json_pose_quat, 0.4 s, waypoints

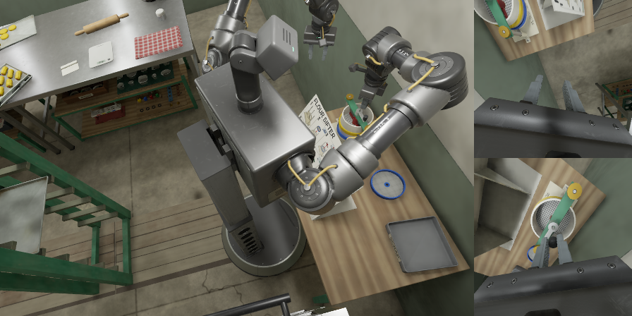R 527 -1 268, 1 0 -100, 88 48 1, 17. L 477 246 347, 0 0 -100, -70 72 0, 40. Base. Camera -109 -432 1154, 10 48 -87, 87 -46 -15
{"right": {"position": [0.527, -0.001, 0.268], "rotation": [0.003, 0.509, 0.861, 0.002], "gripper": 0.017}, "left": {"position": [0.477, 0.246, 0.347], "rotation": [0.002, -0.377, 0.926, 0.000], "gripper": 0.040}, "base": [0.000, 0.000, 0.000]}

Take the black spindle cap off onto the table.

{"right": {"position": [0.545, -0.090, 0.256], "rotation": [0.003, 0.608, 0.794, -0.001], "gripper": 0.000}, "left": {"position": [0.477, 0.245, 0.347], "rotation": [0.001, -0.372, 0.928, 0.001]}, "base": [0.001, 0.000, 0.001]}
